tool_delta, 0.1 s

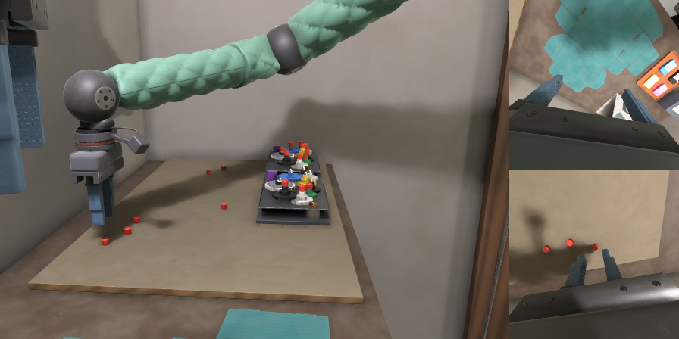R -270 284 744, 0 100 0, -8 0 -100, 31. L -149 59 275, 0 100 0, 34 0 -94, 110. Base. Camera 1153, 0 26 97, 100 0 0

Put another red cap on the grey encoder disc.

R500500504 L500500500500500500500 B500500500
